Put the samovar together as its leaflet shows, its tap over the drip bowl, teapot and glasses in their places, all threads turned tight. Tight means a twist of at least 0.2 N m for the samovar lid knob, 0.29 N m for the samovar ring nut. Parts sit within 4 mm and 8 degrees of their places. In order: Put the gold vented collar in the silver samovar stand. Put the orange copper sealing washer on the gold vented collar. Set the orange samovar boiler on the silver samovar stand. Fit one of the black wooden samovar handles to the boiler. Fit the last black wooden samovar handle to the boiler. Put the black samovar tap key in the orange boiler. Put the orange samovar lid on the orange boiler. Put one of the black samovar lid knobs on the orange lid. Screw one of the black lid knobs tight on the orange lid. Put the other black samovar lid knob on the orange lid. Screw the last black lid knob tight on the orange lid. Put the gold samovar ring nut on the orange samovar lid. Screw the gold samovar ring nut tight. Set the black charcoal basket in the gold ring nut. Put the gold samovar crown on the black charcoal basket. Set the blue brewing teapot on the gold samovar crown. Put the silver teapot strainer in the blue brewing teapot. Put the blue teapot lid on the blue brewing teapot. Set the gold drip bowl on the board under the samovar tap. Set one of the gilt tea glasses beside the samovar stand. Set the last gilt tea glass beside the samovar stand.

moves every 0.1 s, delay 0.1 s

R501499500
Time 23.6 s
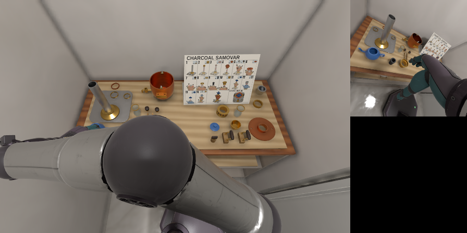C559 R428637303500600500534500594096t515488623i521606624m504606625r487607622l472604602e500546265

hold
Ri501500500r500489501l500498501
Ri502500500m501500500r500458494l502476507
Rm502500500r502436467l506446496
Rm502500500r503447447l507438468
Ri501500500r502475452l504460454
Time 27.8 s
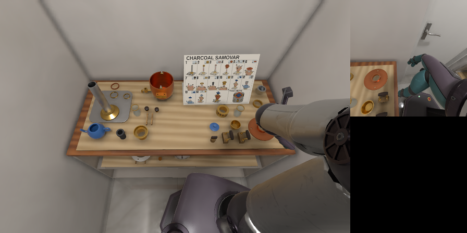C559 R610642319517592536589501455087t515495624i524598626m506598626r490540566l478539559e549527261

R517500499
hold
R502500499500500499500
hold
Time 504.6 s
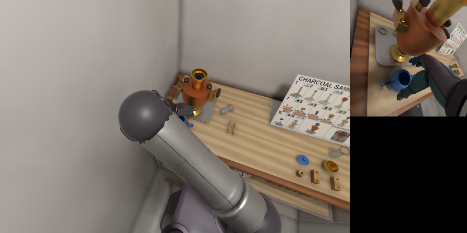C559 R511687364500600500582499557096t515488623i521606624m504606625r487607622l472605602e493566290

hold
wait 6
R501503498500501501500
R501509498
R501517498
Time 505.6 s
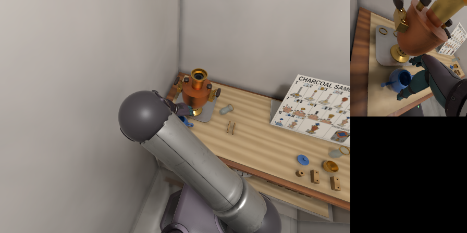C559 R511687364500600500582500557096t515488623i521606624m504606625r487607622l472605602e492566291

R500523499
R500526499
R500526499
R501522499
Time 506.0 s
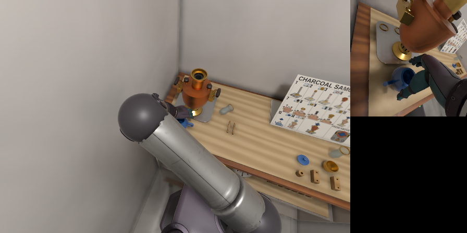C559 R511694364500600500583500556096t515488623i521606624m504606625r487607622l472605602e490572293

R501517499e496514507
R501510499e499508505
hold
hold
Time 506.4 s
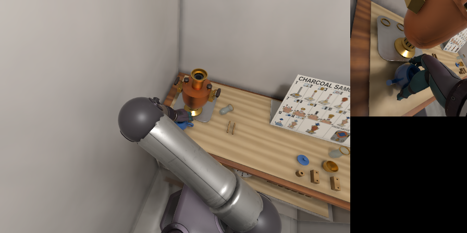C559 R511701364500600500583500556096t515488623i521606624m504606625r487607622l472605602e489577295

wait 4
Rt500504501i500495501m500495500r500495500l500496502
hold
Rt500505501i500493501r500495500
Rt500507501i500494500m500495500r500495500
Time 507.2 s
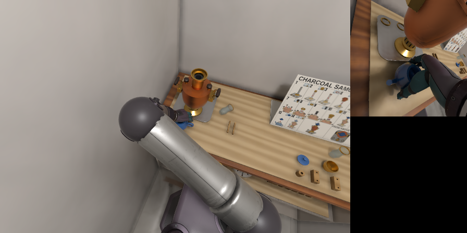C559 R511701364500600500583500556096t515491624i521601625m504602625r487603622l472602603e489577295

Ri500495500r500495500l500498501
Rt499505500i500496500m500495500r500495500l501488505
Rt499499500i500501500m500495500r500495500l501481505
Ri500501500r500495500
Rt500512502i500493501m500498500r500495500l500503500
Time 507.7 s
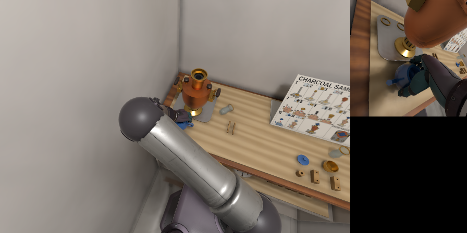C559 R511701364500600500583500556085t515496624i521596625m504597625r487596622l472591608e489577295

Rt501528501i500486501m500496500l499510498
Rt502538499i499481501m500494500r500496500l500507499
Rt501535499m500492500l500499500
R501497499t500533499m500490500r501494501
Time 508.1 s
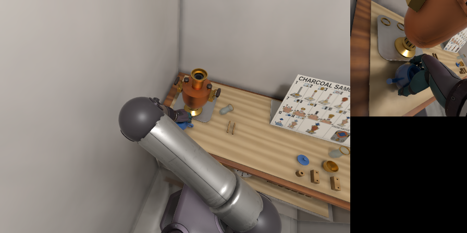C559 R511701364499600500583500556081t516499625i521594626m504597625r487594621l473593608e489577295

R501492499t499532499m501490500l500501500
R501488499
R500484499r501495500
R500486499
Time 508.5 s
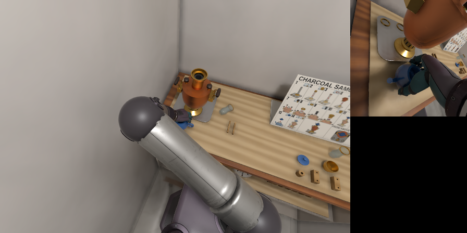C559 R511699364500600500583500556081t516500625i521594626m504597625r487594622l473591608e489575294

R500490499
hold
hold
hold
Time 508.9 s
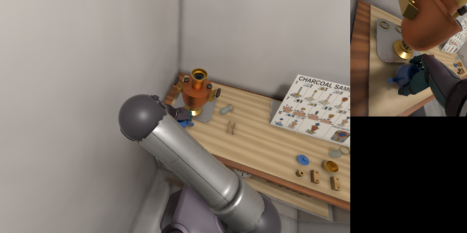C559 R511696364499600500583500556081t516500625i521594626m504597625r487594622l473592608e490573294

Rt498532499
hold
hold
R502494492
R502489485
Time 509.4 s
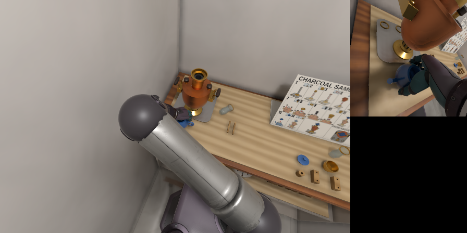C559 R511696364499600500583500556081t515500625i521594626m504597625r487595621l473592608e490573294

R501478477500497500500
R499468473500494500500
R497458474500488500500
R495452478500482500500
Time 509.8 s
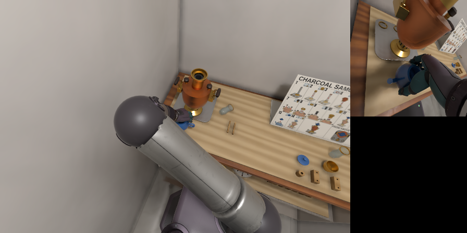C559 R511690358499600500581500559081t515500625i521594626m504597625r487595621l473592608e490567288

R494450484500478499500
R493452488500476499500
R493456492500476499500
R493459495500475500500
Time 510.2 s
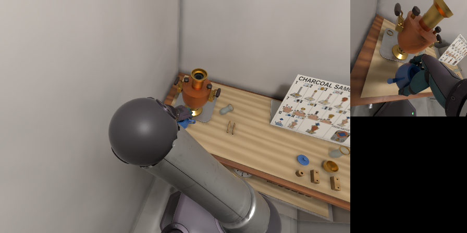C559 R509675352500600501566500575081t515500625i521594626m504597625r487595621l473592608e497553276

R494461497499475500500
R495462498499475500500
R496463499500476500500
R495464499500475500500
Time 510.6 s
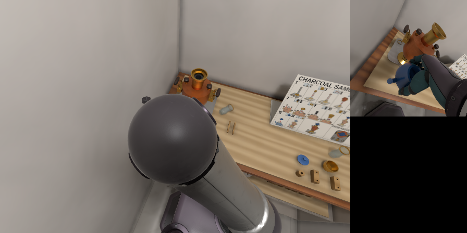C559 R507661351500600500541500591081t515500625i521594626m504597625r487595621l473592608e508541269

R496466499500475500500
R496467500500475500500
R497468501500476500500
R497468501500476500500
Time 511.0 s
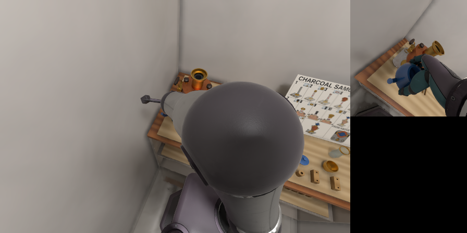C559 R505650351500600500513500599081t515500625i521594626m504597625r487595621l473592608e523533266

R497468501500475500500
R498468502500475500500
R498468502500475500500
R499468503501475500500
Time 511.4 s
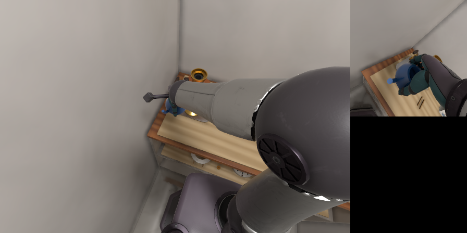C559 R504640352501600499485501599081t515500625i521594626m504597625r487595621l473592608e539529266

R500469503501475500500
R501469503501475500500
R502469503500475500500
R503469504500474500500
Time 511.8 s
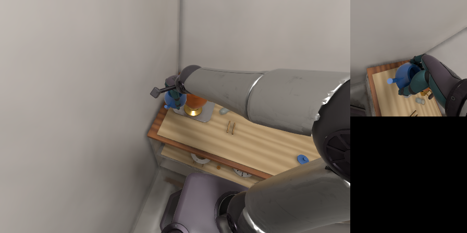C559 R503630353501600500458500591081t515500625i521594626m504597625r487595621l473592608e550527264

R504470505500474500500
R505470506500474500500
R507471507500474501500
R509472508500475501500
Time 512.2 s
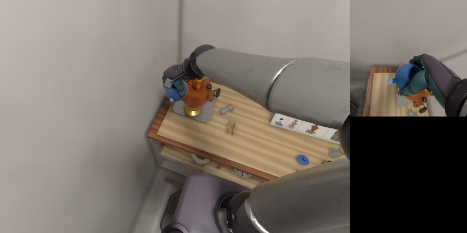C559 R504620355501600500433501574081t515500625i521594626m504597625r487595621l473593608e555527264

R512474510500475501500
R513476512501475500500
R516479515501475500500
R518482517500475500500
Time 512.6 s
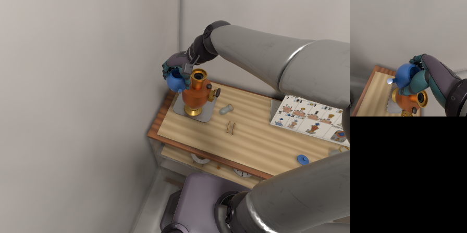C559 R507612358501600501414500552081t515500625i521594626m504597625r487595621l473593608e558528268

R520486519500475500500
R522489520500475500500e521515538
R523494522500476500500
R524497523500476500500
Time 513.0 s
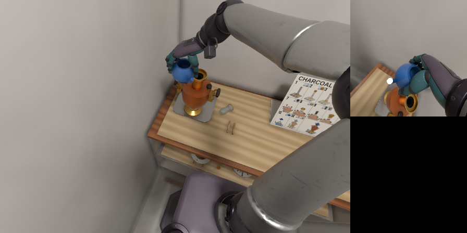C559 R513607365501600501403500524081t515500625i521594626m504597625r487595621l473593608e564532279

R524501524500476500500
R524504525500475500500
R524508526500475500500t499531499i498482500m502490500
R524512527500475500500
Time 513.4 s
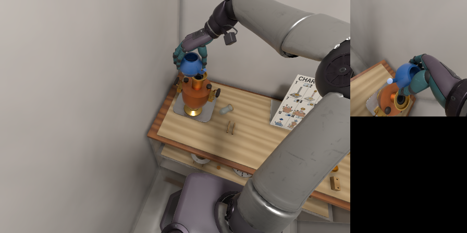C559 R521607373500600501400500496081t515500625i521594626m504597625r487595621l473593608e570540293

R524517527500475500500
R524522527500476500500
R523528524500478500500
R519532520500480500500
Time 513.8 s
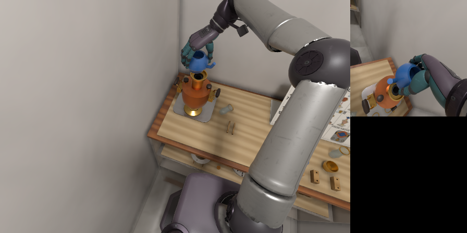C559 R529612383500600501406500467081t515500625i521594625m504597625r487595621l473593608e572553309

R513530513501484500500
R507525507501488499500
R504515502
R502507499
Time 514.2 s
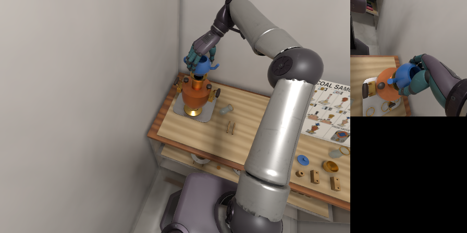C559 R534623389499600501414500449081t515500625i521594625m504597625r487595621l473593608e571564319

hold
hold
hold
hold
R500498498500500501500
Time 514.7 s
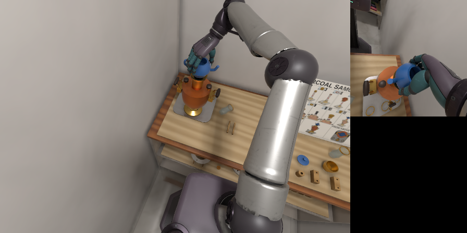C559 R534625389500600502415501447081t515500625i521594625m504597625r487595621l473593608e571566320

hold
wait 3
Rt500530499m501490500r502494501
hold
hold
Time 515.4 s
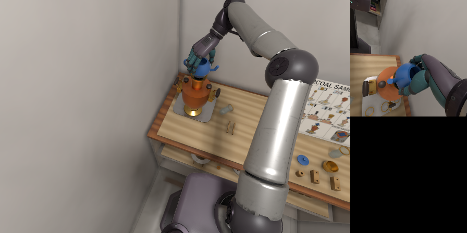C559 R534625389499600501415500447081t515499625i521594625m504597625r487595622l473593608e571566320

R501501499500501500500
R501504499500502500500r501496500
R501506499
R500506498
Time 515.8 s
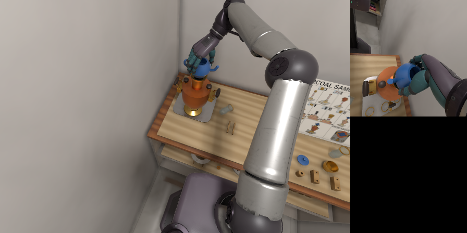C559 R534626389499600501415500447081t515499625i521594625m504597625r488595622l473593608e571566320

R500505498
R500505498
R501506498
R501505499
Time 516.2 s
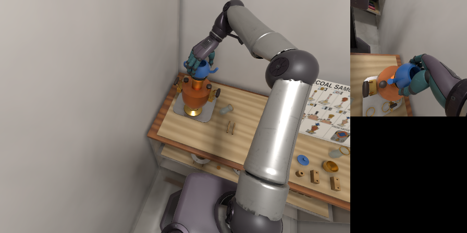C559 R534628389499600501414500448081t515499625i521594625m504597625r488595622l473593608e571566320

R501503499
Rt501531499r500495500
hold
hold
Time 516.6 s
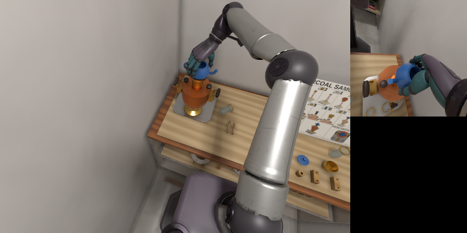C559 R534630389499600501415500448081t515499625i521594625m504597625r488595622l473593608e572567320

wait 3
R500500498t500515501i499491501m500495500r501497500
Rt499500500i500499500m500499500r500500501
Rt500498500i500502500m500502500r500502500l500502499
Rt500497500i500504500m500505500r500505500l500504498
Rt500493499i500509500m500510500r500509500l500511495
R501499499t500491498m500508500l499511495
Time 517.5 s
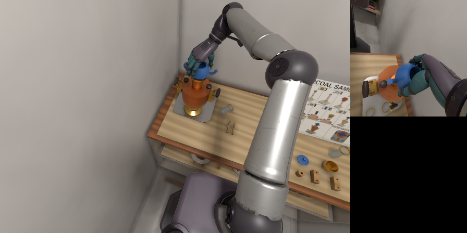C559 R534630389499600501415500448087t515496625i521596625m504599625r487596622l473594607e572567320

Rt500491498i500506499r500507500
Rt500497499i500503499
hold
hold
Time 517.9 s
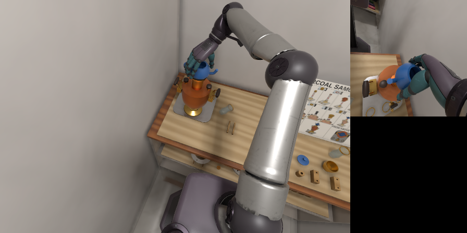C559 R534630389499600501415500448096t515487623i521605624m504606625r487606622l472604603e572567321

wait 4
R501495498
R501488498
R501478498
R500470498
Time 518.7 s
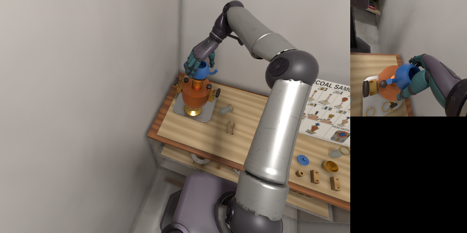C559 R534628389499600501414500448096t515487623i521606624m504606625r487606622l472604603e572566320

R500467498
R500470498
R501478498
hold
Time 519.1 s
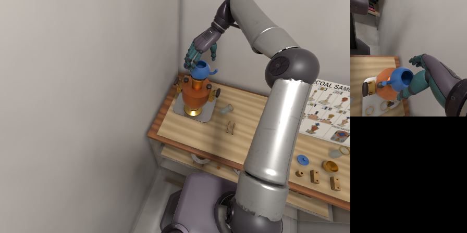C559 R534618389499600501415500448096t515487623i521606624m504606625r487606622l472604603e570564319

hold
R501498499
hold
hold
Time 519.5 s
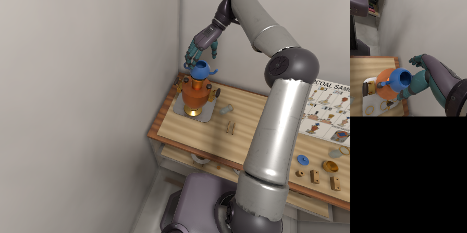C559 R534616389499600501415500448096t515487623i521606624m504606625r487606622l472604603e570564319

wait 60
Ri501500500r500485501l500496502
Ri502500500m501500500r501455492l502473506
Rm502500500r502437464l506443491
Rr503450447l507440462
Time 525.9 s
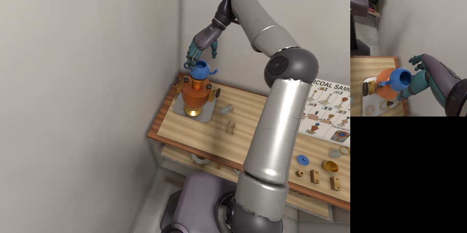C559 R534616389499600501415500448096t515487623i523606624m504606625r488576620l474588609e570564319

Ri501500500r502478454l504463453
Rl501490468
Rl500502487
Rr500500498
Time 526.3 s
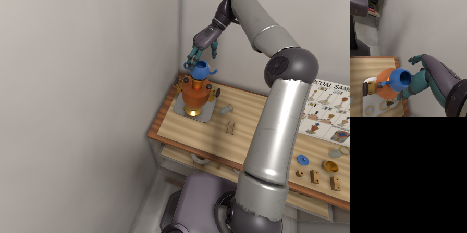C559 R534616389499600501415500448096t515487623i524606624m506606625r490540568l478538564e570564319

Rr500500498l500501497
R500498496
R497494490
R494489482
R490484470l501500499
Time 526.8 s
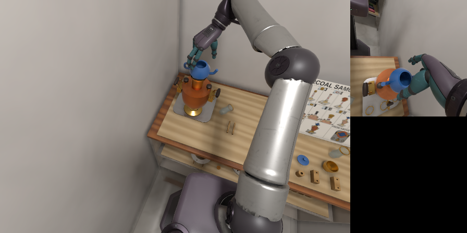C559 R534615389499600501415500448096t515488623i524606624m506606625r490540566l478539560e570563319

R487481460
R483480449
R482481444
R481483445
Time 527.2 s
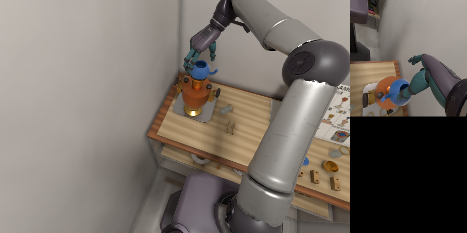C559 R529610377500600502415500448096t515488623i524606624m506606625r490540566l479539560e572552309

R483485451
R486488461
R490490471
R494493482
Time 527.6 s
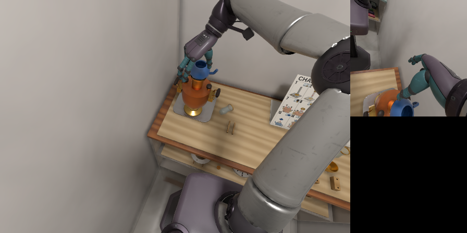C559 R524605361500600502415501448096t515488623i524606624m506606625r490540566l479539560e572541295

R498496491
hold
hold
hold
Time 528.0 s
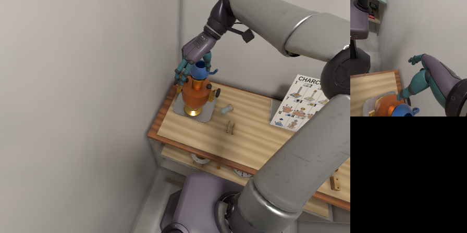C559 R522603357499600501415500448096t515488623i524606624m506606625r490540566l479539560e571539291

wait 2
R505501499500503499500
R514504502500510498500
R529509505499520496500
R546515508499532495500
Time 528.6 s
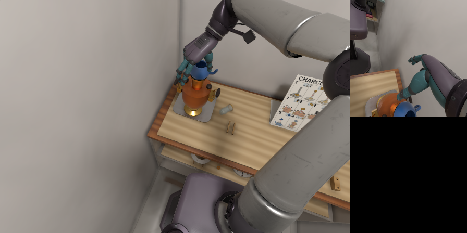C559 R525604357501600501411501453096t515488623i524606624m506606625r490540566l479539560e571538290

R565520509498544493500
R583524507498555493500
R600526502498565493500
R616527492499573494500
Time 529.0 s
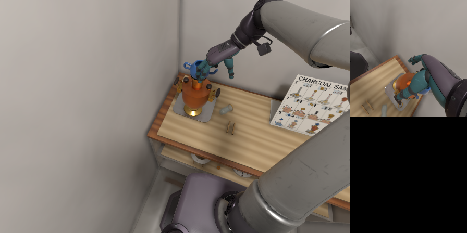C559 R547611361508600496400508504096t515488623i524606624m506606625r490540566l479539560e573535282

R627527478500579495500
R634525461501582496500e491487455
R634522444503583496500e487488458
R628518429504582497500e482490462
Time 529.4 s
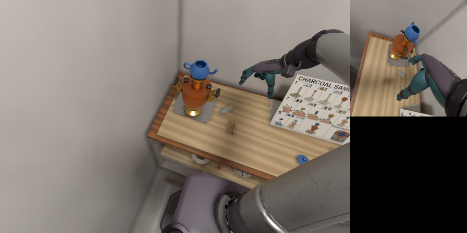C559 R588621354505599488442513581096t515488623i524606624m506606625r490540566l479539560e572530268

R615514418506577497500e478492467
R598510413507571497500
R579507415507561497500
R559504424507550497500
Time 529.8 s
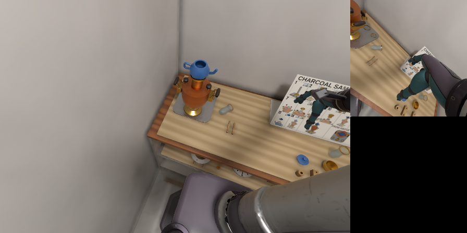C559 R626625329498600493527507596096t515488623i524606624m506606625r490540566l479539560e566527257

R540503439505537497500
R524502459503524497500
R511501479
R504500492
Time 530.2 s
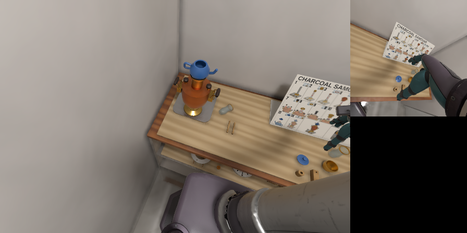C559 R640626310499600500564500577096t515488623i524606624m506606625r490540566l479539560e561526253

hold
hold
R499500500500500500500
hold
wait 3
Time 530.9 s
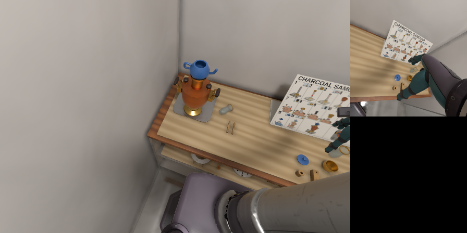C559 R641627309500600500565500576096t515488623i524606624m506606625r490540566l479539560e560526253

R500499499
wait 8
B500498500
B500491500
B501481500
B502469500
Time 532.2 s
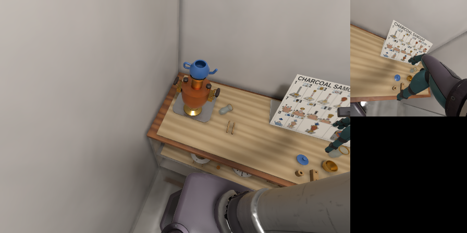C559 R641626309500600500565500576096t515488623i524606624m506606625r490540566l479539560e561526252

B503458500
B503448500
B503441500
B503437500
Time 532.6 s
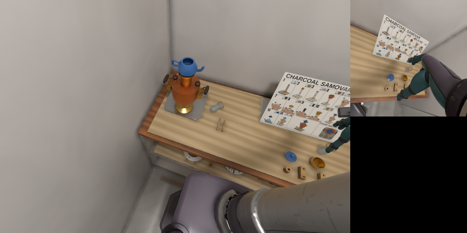C559 R642626309500600500565500576096t515488623i524606624m506606625r490540566l479539560e561526252

B504434500
B504433500
B504433500
B503437500
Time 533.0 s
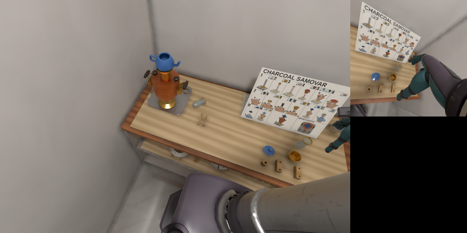C559 R641626309500600500565500576096t515488623i524606624m506606625r490540566l479539560e560526253

B503442500
B503449500
B503458500
B502468500
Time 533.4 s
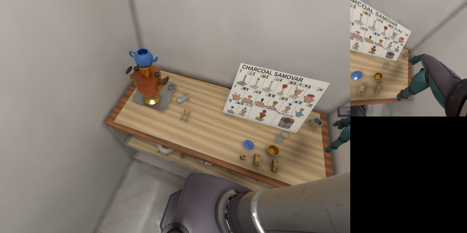C559 R641627309500600500565500576096t515488623i524606624m506606625r490540566l479539560e560526253

B501480500
B500491500
hold
hold
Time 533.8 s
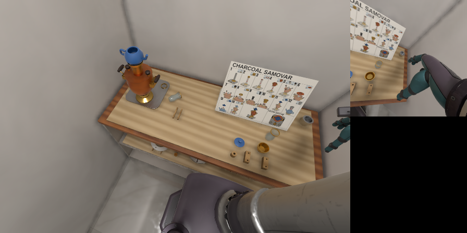C559 R640627309500600500565500576096t515488623i524606624m506606625r490540566l479539560e559526253

hold
hold
hold
hold
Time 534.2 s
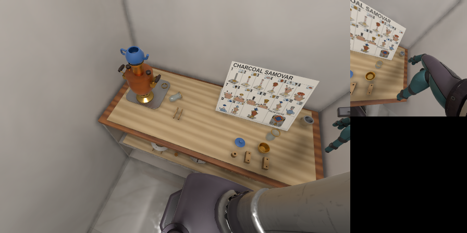C559 R641626309500600500565500576096t515488623i524606624m506606625r490540566l479539560e560526253

hold
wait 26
R506505507t500507501i500496501m500496500
R513512516t500516502i500485502m500488500
R524522529i500485501
